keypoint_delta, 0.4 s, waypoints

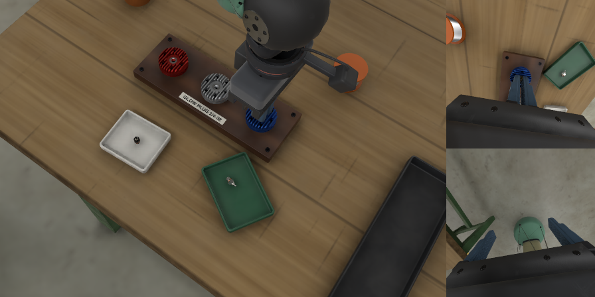R -463 383 -188, 0 100 0, -65 0 -76, 110. L 71 569 320, 0 100 0, -61 -1 -79, 5. Camera 619, 3 91 41, 100 -3 0

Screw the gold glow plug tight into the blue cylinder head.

R500500500501500501501500501 L500500500491500489509500513
